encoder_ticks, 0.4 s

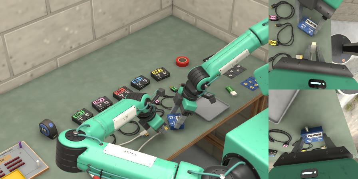R joints 109 29 -127 110 -92 36 -162, 568 -58 28, 21 35 -91, -88 48 -1, 69. L joints 95 36 -107 106 -74 49 -33, 542 36 47, -5 -50 -87, -100 8 0, 20. Torso joints 591. Camera -372 839 1209, 63 -47 -62, -61 -79 -2
3289,2383,606,3303,1002,2461,208,69,3129,2455,829,3256,1209,2604,1675,20,591

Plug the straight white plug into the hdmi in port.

3289,2382,604,3304,995,2460,213,59,3083,2398,888,3118,1312,2729,1408,0,591
